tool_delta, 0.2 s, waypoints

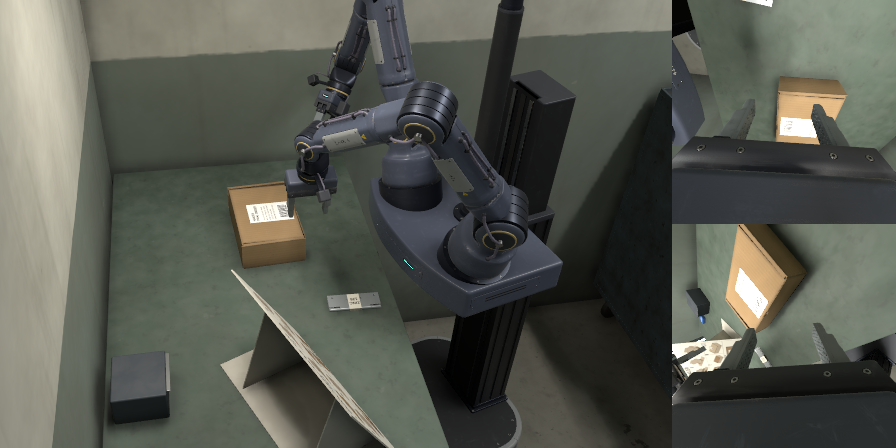R 0 1118 1743, -34 77 -55, 41 64 65, 70. L -21 1094 1401, -6 98 20, -97 -1 -23, 70. Base. Camera 1307, 3 63 78, 100 -4 0

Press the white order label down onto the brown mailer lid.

done
